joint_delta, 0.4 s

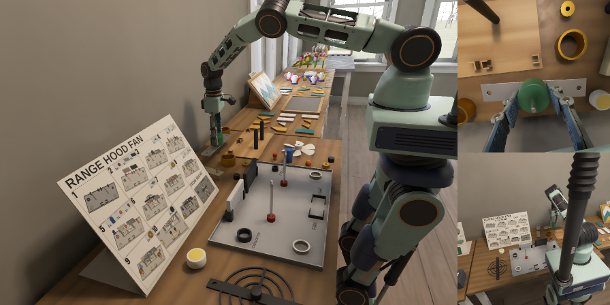R joints -6 71 -34 64 40 55 -41, 654 -122 72, 1 0 -100, -16 99 -1, 54. Torso joints 441. Base. Camera 176 883 535, 35 -83 -44, -93 -37 -5

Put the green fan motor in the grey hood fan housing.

R370346482771511416471490 B500500500
